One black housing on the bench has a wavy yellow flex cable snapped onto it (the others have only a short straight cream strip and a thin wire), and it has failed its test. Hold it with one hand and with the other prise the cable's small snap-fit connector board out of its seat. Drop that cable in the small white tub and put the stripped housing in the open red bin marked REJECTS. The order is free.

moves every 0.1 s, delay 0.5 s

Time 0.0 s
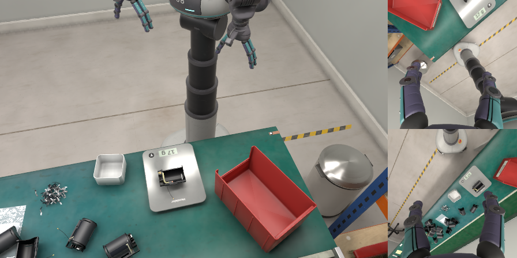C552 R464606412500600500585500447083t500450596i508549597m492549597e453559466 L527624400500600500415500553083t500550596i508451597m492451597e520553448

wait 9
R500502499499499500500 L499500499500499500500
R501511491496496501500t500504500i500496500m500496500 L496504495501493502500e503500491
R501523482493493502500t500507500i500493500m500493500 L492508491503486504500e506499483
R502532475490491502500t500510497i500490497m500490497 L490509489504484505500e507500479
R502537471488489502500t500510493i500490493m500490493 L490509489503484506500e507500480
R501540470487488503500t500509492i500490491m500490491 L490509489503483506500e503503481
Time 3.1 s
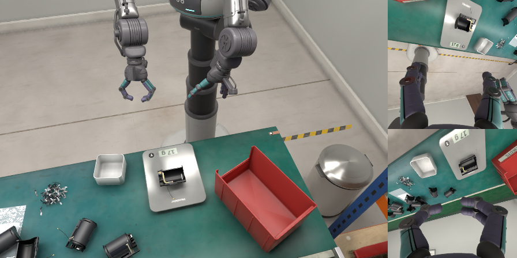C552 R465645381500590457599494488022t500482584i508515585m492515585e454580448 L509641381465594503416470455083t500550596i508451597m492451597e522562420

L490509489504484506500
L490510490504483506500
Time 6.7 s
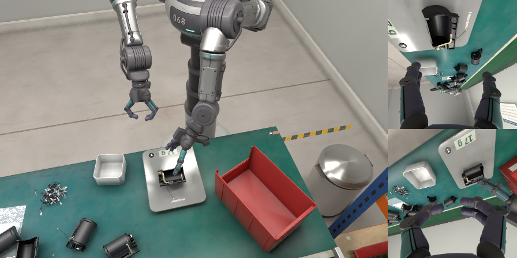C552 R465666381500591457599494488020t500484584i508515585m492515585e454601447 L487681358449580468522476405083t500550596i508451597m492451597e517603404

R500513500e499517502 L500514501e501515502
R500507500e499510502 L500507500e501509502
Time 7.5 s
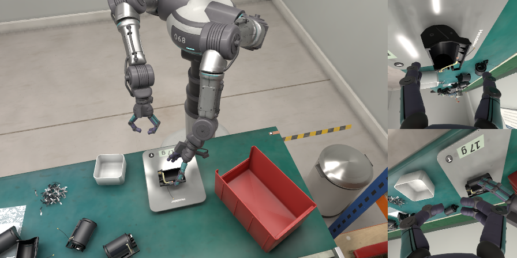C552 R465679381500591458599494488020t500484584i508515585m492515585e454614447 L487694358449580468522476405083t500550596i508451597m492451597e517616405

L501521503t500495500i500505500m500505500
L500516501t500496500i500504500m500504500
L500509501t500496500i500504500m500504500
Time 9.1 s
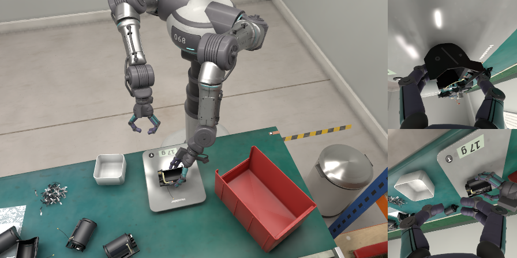C552 R465679381500591457599494488020t500484584i508515585m492515585e454614447 L487703360449580468522476405058t500536596i508467597m492467597e516622402

Lt500479498i500515499m500512499
Lt500472495i500520497m500518497
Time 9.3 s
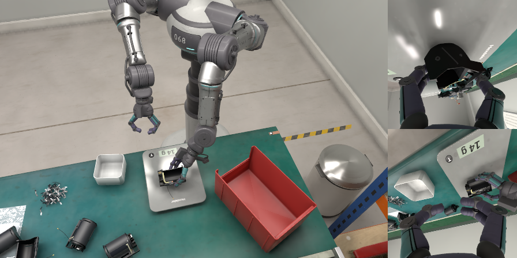C552 R465679381500591457599494488020t500484584i508515585m492515585e454614447 L487703360449580468522476405056t500535596i508468597m492469597e516622402

Li500521497m500520497
Li500523496m500522496
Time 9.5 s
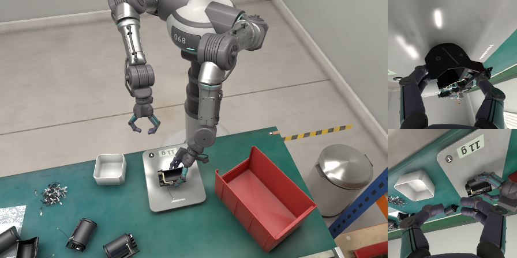C552 R465679381500591457599494488020t500484584i508515585m492515585e454614447 L487703360449580468522476405057t500537596i508467597m492470597e516622402

hold
hold
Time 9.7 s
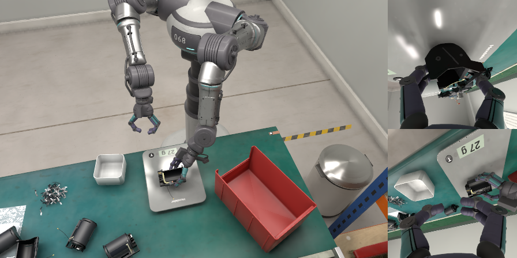C552 R465679381500591457599494488020t500484584i508515585m492515585e454614447 L487703360449580468522476405053t500533596i508469597m492470597e516622402

R500501499 L500493500496505499500
R500503498 L499486500491510497500
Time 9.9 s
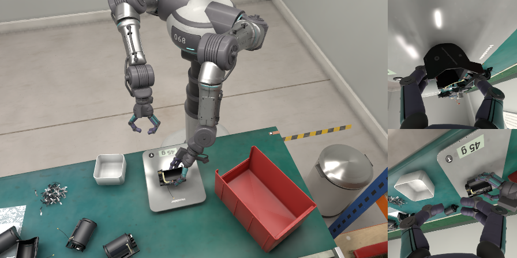C552 R465679381500591457599494488020t500484584i508515585m492515585e454614447 L487703360449580468522476405051t500532596i508469597m492470597e516622402

R500505498 L497484502489512496500
R500506497 L495484503488513495500
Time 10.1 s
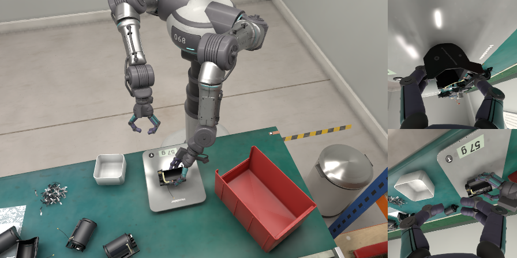C552 R465679381500591457599494488020t500484584i508515585m492515585e454614447 L487703360449580468522476405051t500532596i508469597m492470597e516622402

R501506497 L493486504488513495500
R501506497 L490489505489512496500
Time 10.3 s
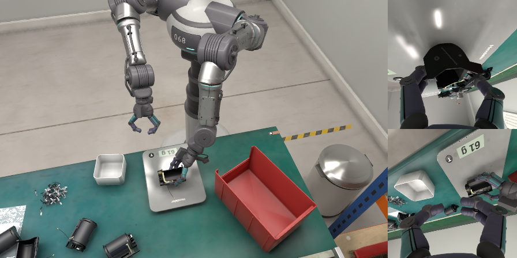C552 R465679381500591457599494488020t500484584i508515585m492515585e454615447 L487702359448579468519473405051t500532596i508469597m492470597e516621403

R500506496 L488492506489512496500
R500506496 L487494506489513496500e491498510
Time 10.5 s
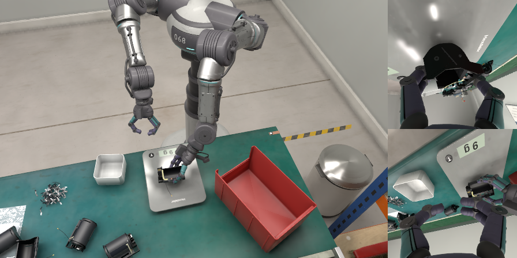C552 R465680380500591457599494488020t500484584i508515585m492515585e454616447 L487698360448578466509465407051t500532596i508469597m492470597e515618405

R501507496 L486495506489513496500e494498507
R501507496 L485495507489512496500e494498507
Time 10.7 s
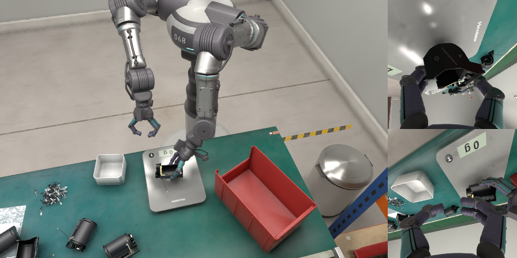C552 R465682380500591457599494488020t500484584i508515585m492515585e455617446 L485695360447577464498456410051t500532596i508469597m492470597e512616408

R500506496 L485496507489512495500e494498507
R500505497 L487497507489511496500e494499507
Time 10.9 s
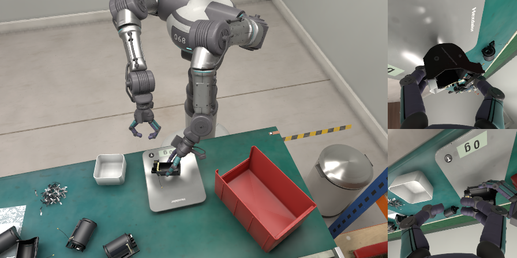C552 R466683379500590457599494488020t500484584i508515585m492515585e455619445 L483693362446575462489449415051t500532596i508469597m492470597e510616410

R500505497 L492498504493507498500
R500505497
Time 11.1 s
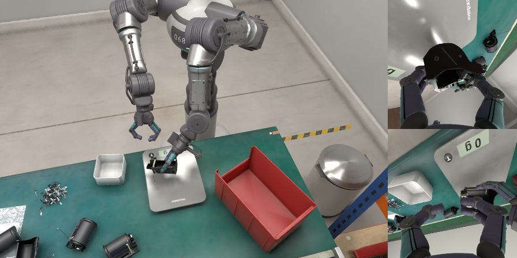C552 R466684378500591457599494488020t500484584i508515585m492515585e455620445 L480692363445574462481444419051t500532596i508469597m492470597e509616411

R500504497
R500503498
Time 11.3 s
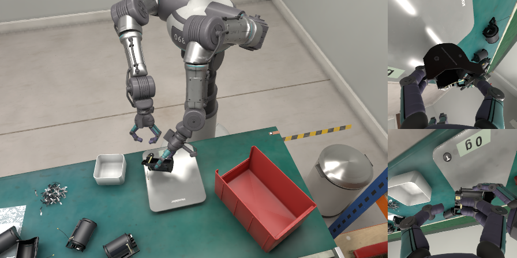C552 R466686377500590457599494488020t500484584i508515585m492515585e455621444 L477691364444573461472438426051t500532596i508469597m492470597e508615413

R501503499
R501502499
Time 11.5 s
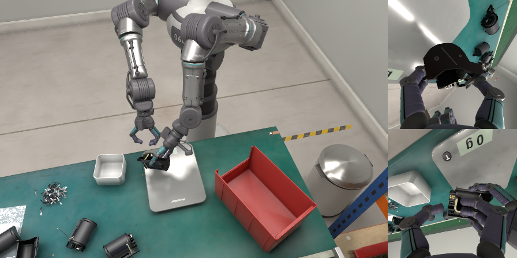C552 R466687376500591457599494488020t500484584i508515585m492515585e456623443 L474691365443571460465434434051t500532596i508469597m492470597e506615414

R500501499
hold
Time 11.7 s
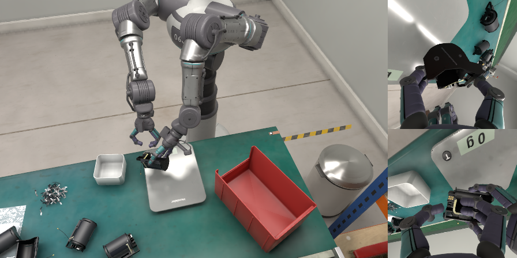C552 R466689375500591458599494488020t500484584i508515585m492515585e456625443 L474691365443571460464434435051t500532596i508469597m492470597e506615415

R500500500
hold
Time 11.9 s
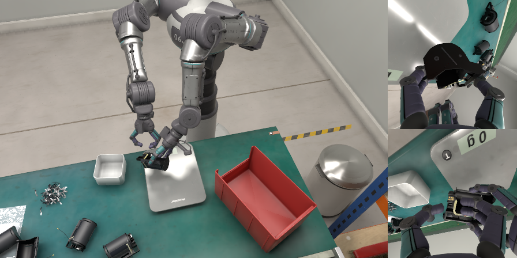C552 R466689375500591458599494488020t500484584i508515585m492515585e456626442 L474691365443571460464434434051t500532596i508469597m492470597e506615415

hold
R500506497496500502500
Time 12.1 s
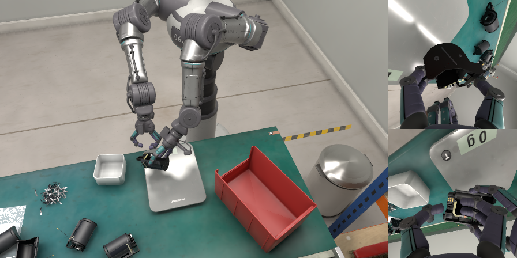C552 R466690375500591458599494488020t500484584i508515585m492515585e456626442 L474691365443571460464434434051t500532596i508469597m492470597e506615415

R501511494493499503500
R501510494495499502500
R500506496
R499503498
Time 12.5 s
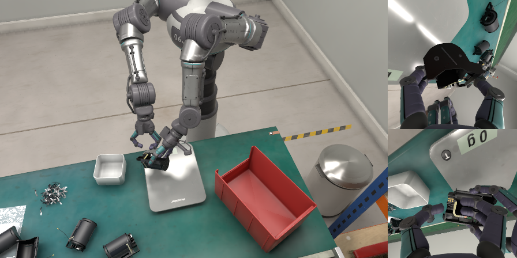C552 R466690375500591457599494488020t500484584i508515585m492515585e456627442 L474691365443571460464434434051t500532596i508469597m492470597e506615414

R500502499
hold
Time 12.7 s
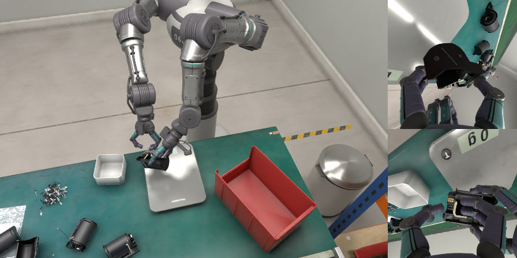C552 R466692374498589454599496488020t500484584i508515585m492515585e458628442 L474691365443571460464434434051t500532596i508469597m492470597e506615414

hold
hold
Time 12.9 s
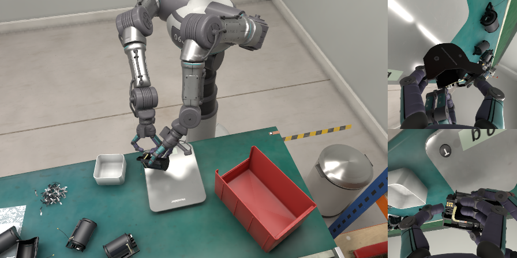C552 R466693372498587451599496489020t500484584i508515585m492515585e458629441 L474691365443571460464434434051t500532596i508469597m492470597e506615414

Rt500504500i500497500m500497500
Rt500506500i500495500m500495500
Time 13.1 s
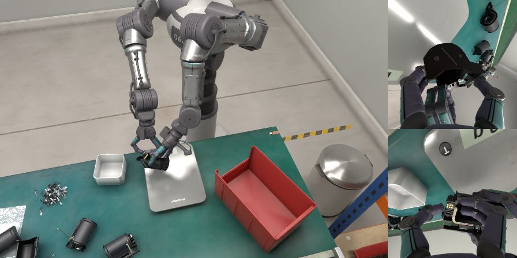C552 R466694372498587451599496489020t500484584i508515585m492515585e458630441 L474691365443571460464434434051t500532596i508469597m492470597e506615414

Ri500495500m500495500
Rt500502500i500495500m500495500
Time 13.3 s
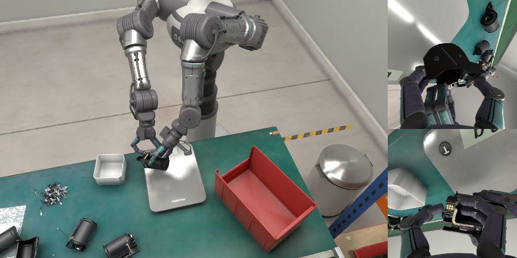C552 R466694372498587451599496489020t500484584i508515585m492515585e458630441 L474691365443571460464434434051t500532596i508469597m492470597e506615414

Rt500498500i500500499m500495500
Rt500498499i500501499m500495500
Rt500501499i500499500m500500499
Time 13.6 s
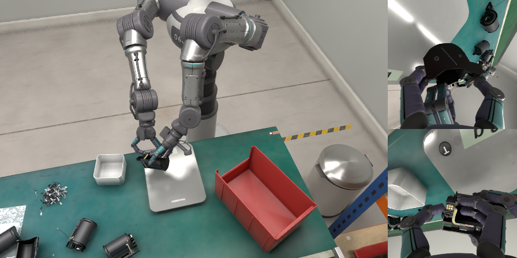C552 R466694372498587451599496489017t500486584i508514585m492514585e458630441 L474691365443571460464434434051t500532596i508469597m492470597e506615414

Rt500504498i500496499m500498498
Rt500505498
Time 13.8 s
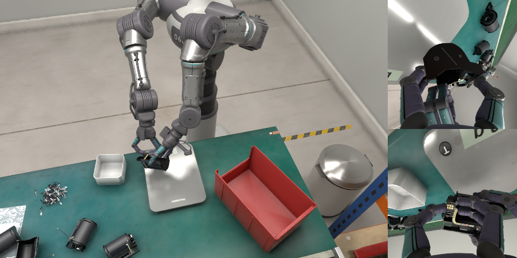C552 R466694372498587451599496489012t500487585i508512585m492510585e458630441 L474691365443571460464434434051t500532596i508469597m492470597e506615414

hold
Rm500497499
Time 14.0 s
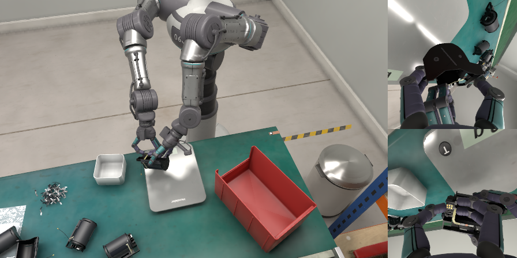C552 R466694372498587451599496489012t500486584i508511584m492508585e458630441 L474691365443571460464434434051t500532596i508469597m492470597e506615415

Rt500505497i500496498
R500500500499499498500i500495498m500496499
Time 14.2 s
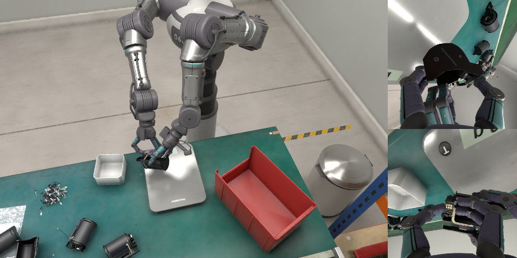C552 R466694372498587451599496489012t500486584i508511585m492509585e458630441 L474691365443571460464434434051t500532596i508469597m492470597e506615415

R500499501497496495500t500506497
R500499501496494492500
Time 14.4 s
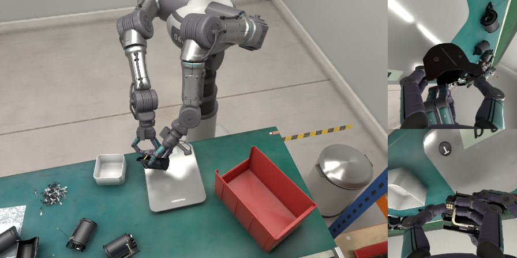C552 R466694372498587451599496489011t500487584i508510585m492508584e458630441 L474691365443571460464434434051t500532596i508469597m492470597e506615415

R500499501496494491500t500506496
R500499501497496493500
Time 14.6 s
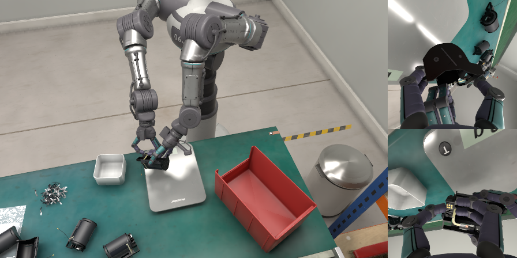C552 R466694372498587451599496489011t500487584i508510585m492508584e458630441 L474691365443571460464434434051t500532596i508469597m492470597e506615415

R500499501m500496498
R500498501i500494496m500496497
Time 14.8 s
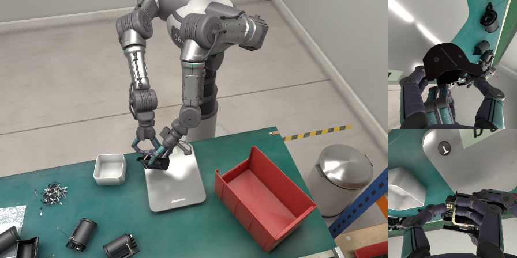C552 R466694372502586450599492492011t500487584i508510585m492508585e456630442 L474691365443571460464434434051t500532596i508468597m492470597e506615415

R500498501500499500500t500507496i500493496m500495497
R500497502
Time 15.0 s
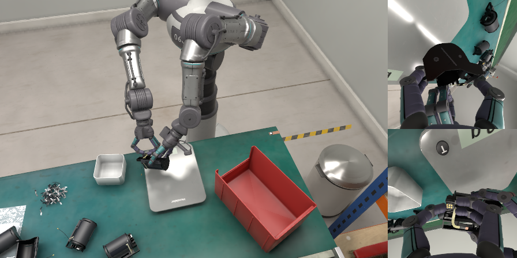C552 R466694372511584447599485497011t500487584i508510585m492508585e452631442 L474691365443571460464434434051t500532596i508468597m492470597e506615415

R500495504
R500494505t500505498i500495498m500496498
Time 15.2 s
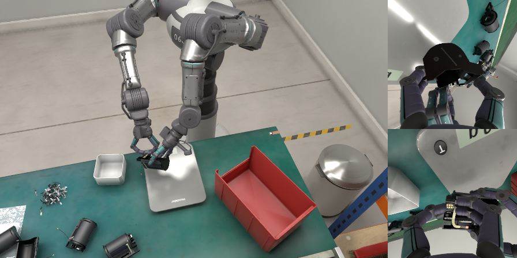C552 R466694372514583447598483498011t500487584i508511585m492508585e450631443 L474691365443571460464434434051t500532596i508468597m492470597e506615415

R500493505t500503499i500500501m500496498
R500492506
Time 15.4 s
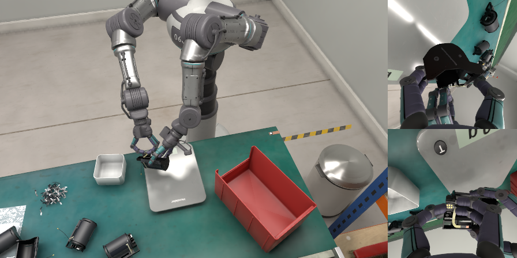C552 R466693372514583447598483498011t500487584i508511585m492508585e450631443 L474691365443571460464434434051t500532596i508469597m492470597e506615415

R500491506
R500493505
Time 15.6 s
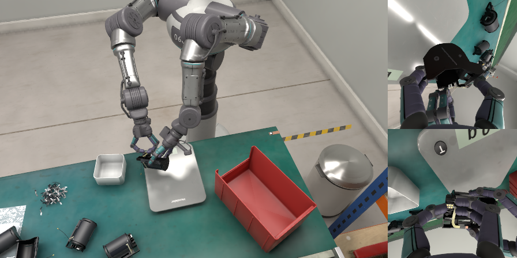C552 R466692373514583447598483499007t500489583i508506583m492509585e450629443 L474691365443571460464434434051t500532596i508469597m492470597e506615414

hold
R500498501
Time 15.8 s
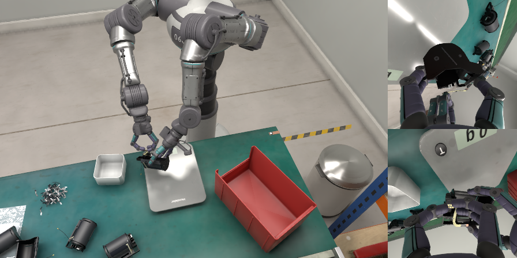C552 R466691374514583447598483499006t500490583i508505583m492509586e449627444 L474691365443571460464434434051t500532596i508469597m492470597e506615414

hold
hold
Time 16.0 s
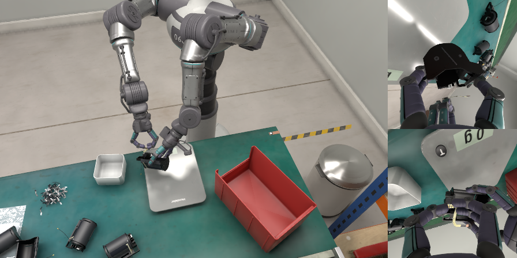C552 R466689376514583447598483499006t500490584i508505583m492509586e449624445 L474691365443571460464434434051t500532596i508469597m492470597e506615414

R500500500
hold
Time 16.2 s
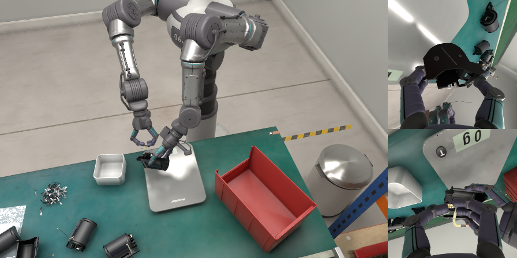C552 R466688376514583447598483499006t500490584i508505583m492509586e449623445 L474691365443571460464434434051t500532596i508469597m492470597e506615414

R496500501500501500500
R490500504500503501500
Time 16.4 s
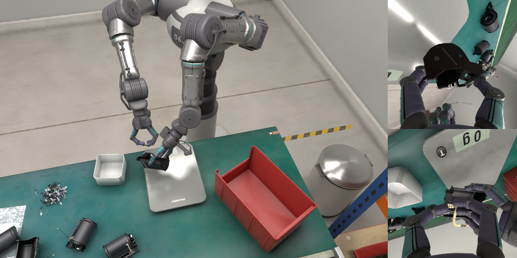C552 R466688376514583447598483499007t500490584i508505583m492509586e449623445 L474691365443571460464434434051t500532596i508469597m492470597e506615414

R483500504499506501500
R478501502499507502500
R473502499499508502500 L502492500501501499500
R469504495499510502500 L504478499503501498500e522479494
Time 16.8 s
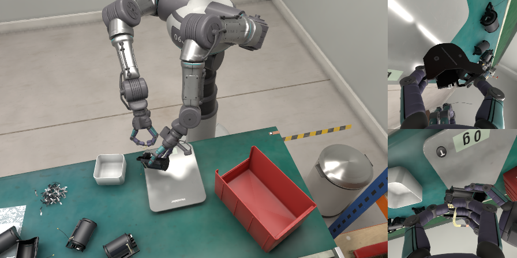C552 R466688376514583447598483499007t500490584i508505583m492509586e449623445 L474691365443571460464434434051t500532596i508469597m492470597e506615414

R468505492499510503500 L510467497505502498500e535471492
R470505491499510503500 L520462494507503498500e535471497
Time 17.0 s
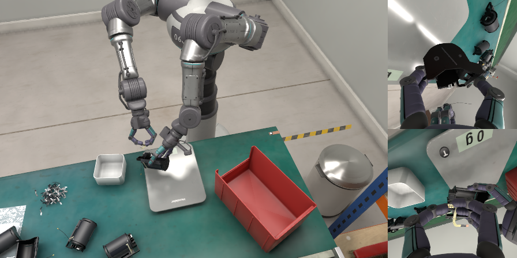C552 R463688377512583446599483496007t500490584i508505583m492509586e448622446 L474691365443571460464434434051t500532596i508469597m492470597e506615414

R471507492499509502500 L528461492507503497500e524476506
R473510493499507502500 L533463491507503496500
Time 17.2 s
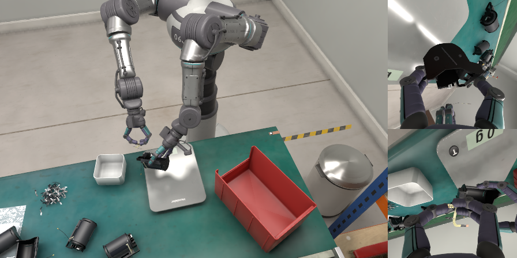C552 R457689377507583445598485490007t500490584i508505583m492509586e447622446 L474690365443572460464434434051t500532596i508469597m492470597e507614414

R480513495499505501500 L539469491508503495500
R490515497 L545479489508503495500
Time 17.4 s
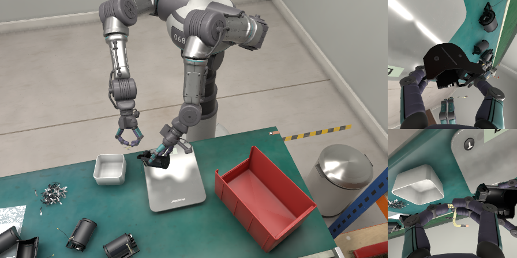C552 R450690376502583444598486483007t500490584i508505583m492509586e446624446 L475684365443574463462437433051t500532596i508469597m492470597e514607413

R498514499 L548489488508503496500
L550495487508503496500
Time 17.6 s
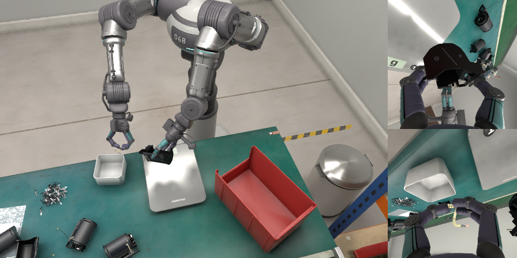C552 R445691374497582443597488477007t500490584i508505583m492509586e446626446 L479678364443575467460440431051t500532596i508469597m492470597e518604412

R500501500 L550500487508503496500
L550503487508503497500
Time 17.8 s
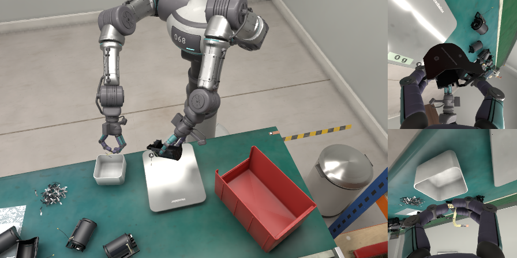C552 R439693373493582443595489472007t500490584i508505583m492509586e444630445 L486670362445578472457444429051t500532596i508469597m492470597e521600415

L549506487507503497500
L549511487507502496500
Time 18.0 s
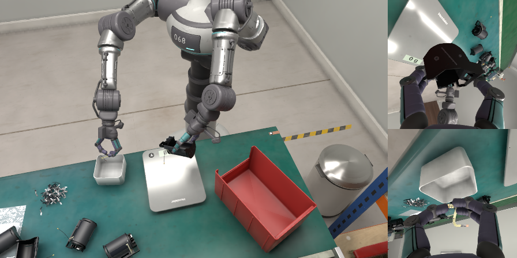C552 R436697372492582443595489470007t500490584i508505583m492509586e444635445 L499664359448583479453452426051t500532596i508469597m492470597e527599413

L545519488507502496500
L538528490506502497500
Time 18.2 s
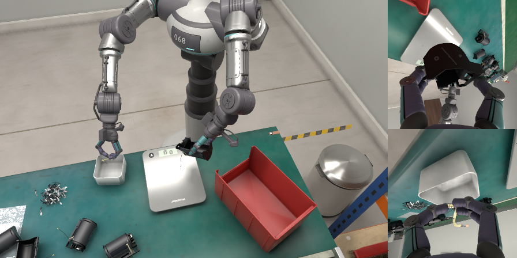C552 R436698372492582443595489470007t500490584i508505583m492509586e444636444 L510664356450585486450458424051t500532596i508469597m492470597e532600409

L528537493504502498500
L514545496
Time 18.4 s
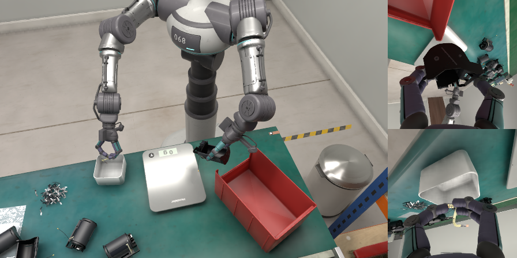C552 R436698372492582443595489470007t500490584i508505583m492509586e444636444 L521665353451587492447464423051t500532596i508469597m492470597e537604405

L504549499
L500549500
